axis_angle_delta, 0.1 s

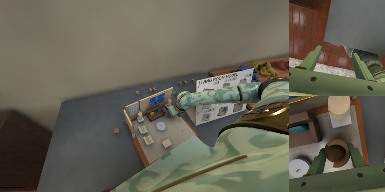R 329 -382 51, 23 -1 -97, -4 -100 0, 50. L 336 330 320, 0 1 -100, -21 -98 -1, 70. Base. Head -30 49. Camera 109 -39 650, 57 -33 -75, -50 -86 0

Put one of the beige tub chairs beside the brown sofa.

right position: 0.0 0.0 -0.6; rotation: -0.63 -0.48 0.61 0.1; gripper: 4.0
left position: 0.0 0.0 0.0
base: 0.0 0.0 0.0
